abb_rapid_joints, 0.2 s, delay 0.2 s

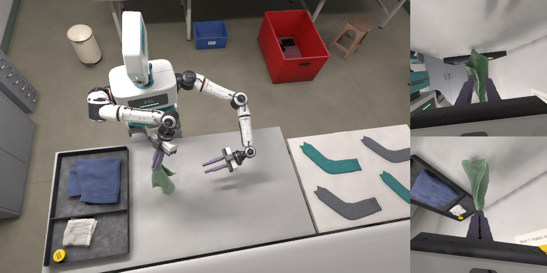R joints 133 -4 -105 67 102 -105 -59, 514 -41 371, 40 -42 -82, 84 52 14, 3. L joints 72 58 -88 68 -13 77 -103, 512 214 153, 2 -98 -21, 100 2 0, 30. Torso joints 320. Base. Camera 918 -2 1429, -41 19 -89, 29 95 7
T_ROB_R: MoveAbsJ [133.0,-3.8,-104.6,66.8,102.3,-105.5,-58.5], vmax, fine, tool0;
T_ROB_R: g_MoveTo 2.7;
T_ROB_L: MoveAbsJ [71.8,58.5,-87.6,67.8,-12.8,76.8,-103.4], vmax, fine, tool0;
T_ROB_L: g_MoveTo 29.6;
Set_torso [320.2];
Set_base [0.0,0.0,0.0];

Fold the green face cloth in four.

T_ROB_R: MoveAbsJ [133.0,-3.8,-104.6,66.9,102.2,-105.5,-58.6], vmax, fine, tool0;
T_ROB_R: g_MoveTo 0.5;
